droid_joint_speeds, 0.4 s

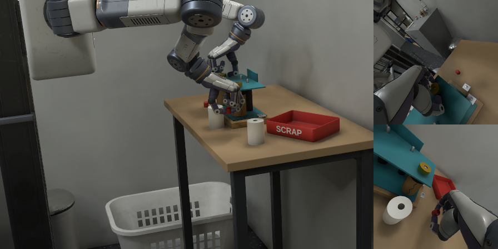R joints 95 33 -126 122 -147 78 -62, 490 -143 57, 7 -8 -99, 98 -19 8, 4, tips 18 33 106, 18 59 108, 6 45 62, -10 43 56, -22 42 51. L joints 91 9 -111 57 118 -107 -156, 544 101 114, -1 0 -100, 93 -37 0, 22, tips 17 -21 106, 17 -73 108, 6 -43 74, -10 -40 66, -21 -39 59. Torso joints 697. Base. Camera -4 -1795 540, 21 94 -28, 97 -24 -8

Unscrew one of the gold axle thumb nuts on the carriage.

[-0.11, 0.05, -0.16, -0.06, -0.34, -0.26, -0.15, 1.00, 0.000, 0.000, 0.000, 0.000, 0.000, 0.000, 0.000, 0.000, 0.000, 0.000, 0.000, 0.000, 0.000, 0.000, 0.000, -0.01, 0.00, 0.00, -0.01, 0.00, 0.00, 0.00, 0.77, 0.000, 0.000, 0.000, 0.000, 0.000, 0.000, 0.000, 0.000, 0.000, 0.000, 0.000, 0.000, 0.000, 0.000, 0.000, 0.002, 0.000, 0.000, 0.000]
